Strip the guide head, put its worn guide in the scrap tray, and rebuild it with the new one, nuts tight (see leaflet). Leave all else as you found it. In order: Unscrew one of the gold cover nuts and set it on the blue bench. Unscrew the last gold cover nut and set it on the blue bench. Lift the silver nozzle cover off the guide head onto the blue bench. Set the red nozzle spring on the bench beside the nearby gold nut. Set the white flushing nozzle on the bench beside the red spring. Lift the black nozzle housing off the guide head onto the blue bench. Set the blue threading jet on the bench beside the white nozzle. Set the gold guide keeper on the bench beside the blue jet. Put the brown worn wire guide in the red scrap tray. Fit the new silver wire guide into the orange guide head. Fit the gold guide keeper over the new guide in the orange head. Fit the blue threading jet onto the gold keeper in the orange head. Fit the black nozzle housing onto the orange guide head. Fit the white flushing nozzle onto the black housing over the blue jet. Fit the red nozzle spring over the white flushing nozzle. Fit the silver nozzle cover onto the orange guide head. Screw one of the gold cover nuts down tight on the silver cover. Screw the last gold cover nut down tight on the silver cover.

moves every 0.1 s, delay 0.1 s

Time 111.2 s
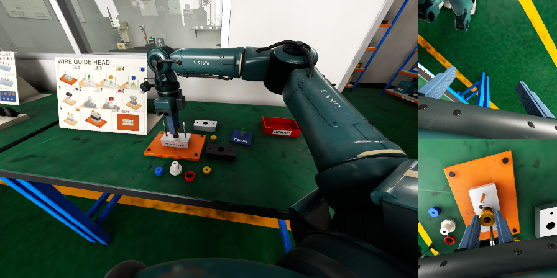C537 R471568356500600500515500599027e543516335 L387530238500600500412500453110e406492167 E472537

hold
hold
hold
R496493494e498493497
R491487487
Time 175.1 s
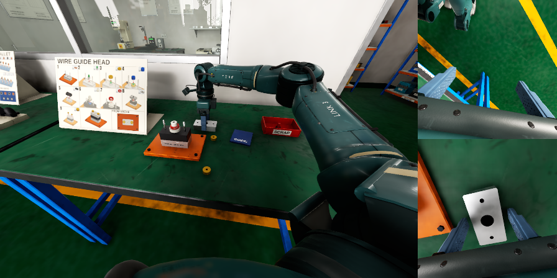C537 R497584388500600500515500599072e553526338 L387530238500600500412500453110e406492167 E472537

R500503500
hold
R500500500500500500460
R500499500500500500460
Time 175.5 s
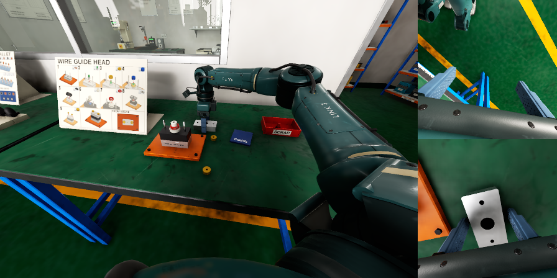C537 R497585388500600500515500599071e553527338 L387530238500600500412500453110e406492167 E472537

R500499500500500500460
R499500500500500500460
R499500500500500500460
R500500500500500500490
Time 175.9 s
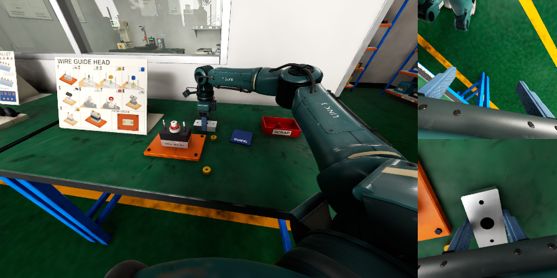C537 R497585388500600500515500599052e553527338 L387530238500600500412500453110e406492167 E472537

R500500500500500500490
R500500500500500500490
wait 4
R499483499
R497465496
R491450490
R486449483
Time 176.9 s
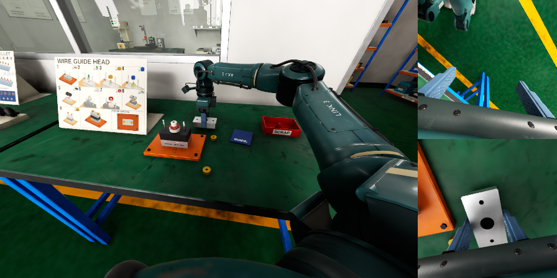C537 R496581387500600500515500599052e553524337 L387530238500600500412500453110e406492167 E472537

R479454475
R474463468
R470473462
R467482459e487484493
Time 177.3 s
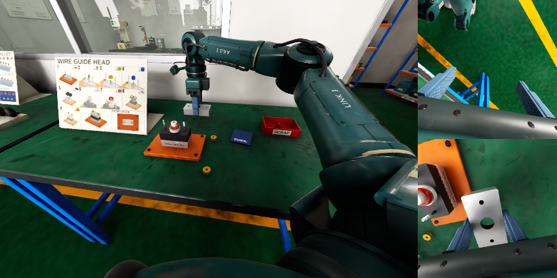C537 R488560377500600500515500599052e550515335 L387530238500600500412500453110e406492167 E472537

R468490460e484487495
R470494463e485490495
R478498473
R487500483
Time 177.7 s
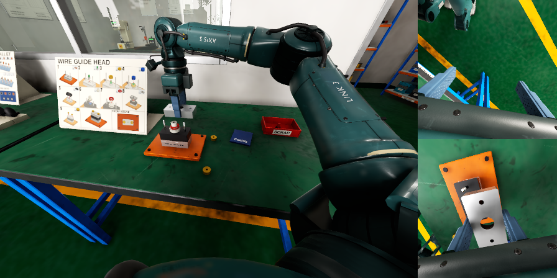C537 R475555361500600501515499599052e544510333 L387530238500600500412500453110e406492167 E472537

R493504491
R496506494
R498504497
hold
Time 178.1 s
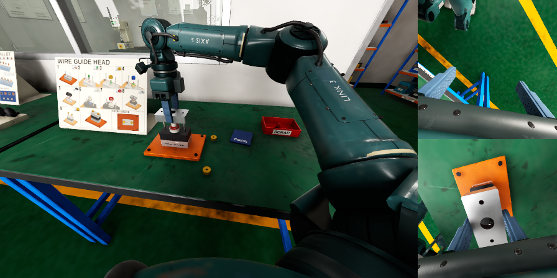C537 R471556356500600500515500599052e542510332 L387530238500600500412500453110e406492167 E472537

hold
R500500500
hold
R500502500
R500504500
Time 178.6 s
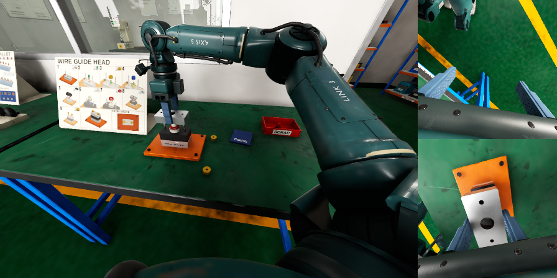C537 R471557356500600500515500599052e542510332 L387530238500600500412500453110e406492167 E472537

R501505500
R501505500
R500505500
R500505500
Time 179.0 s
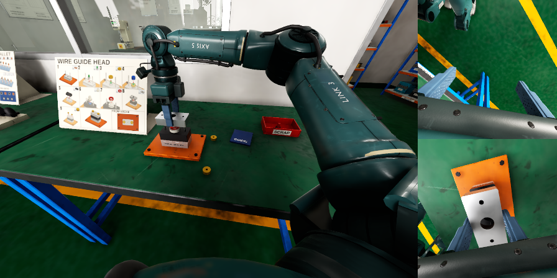C537 R471559356500600500515500599052e542511333 L387530238500600500412500453110e406492167 E472537

R500505500
R500505500
R500505500
R500505500
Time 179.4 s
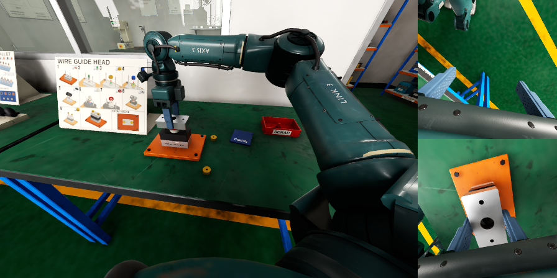C537 R471562356500600500515500599052e542512333 L387530238500600500412500453110e406492167 E472537

R500505500
R500505500
R500505499
R500505499
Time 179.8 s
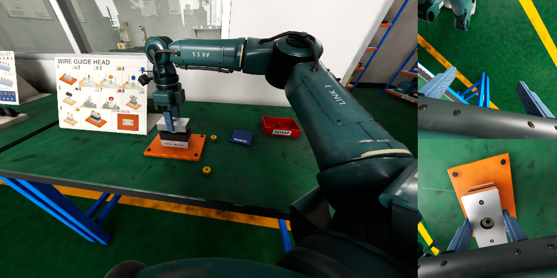C537 R471564356500600500515500599052e543513334 L387530238500600500412500453110e406492167 E472537

R500506500
R500509500
R500500500
hold
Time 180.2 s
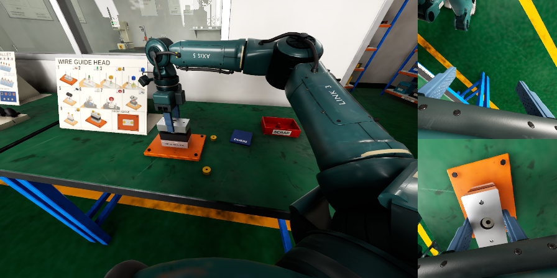C537 R470564356499600502515499599052e543513334 L387530238500600500412500453110e406492167 E472537

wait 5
R500498500
hold
R500497500
R500498501
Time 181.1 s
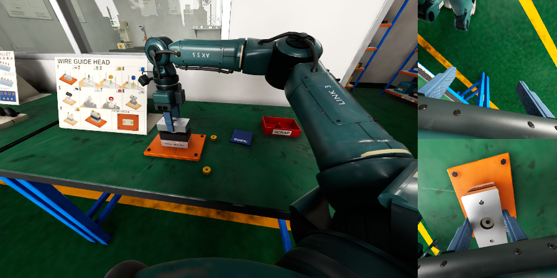C537 R471564356500600500515500599052e543513334 L387530238500600500412500453110e406492167 E472537

R500501501
R501504500
R501505500
R500505500
